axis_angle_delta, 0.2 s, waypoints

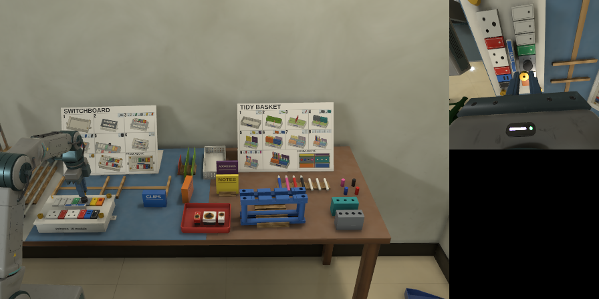R 100 515 114, 1 0 -100, -2 100 0, 18. Base. Camera 727 -670 1064, -6 84 -54, 100 6 -2

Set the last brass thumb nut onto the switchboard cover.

position: -5.7 1.2 0.0; rotation: 0.00 0.00 1.00 30.5; gripper: 0.0
base: 0.0 0.0 0.0
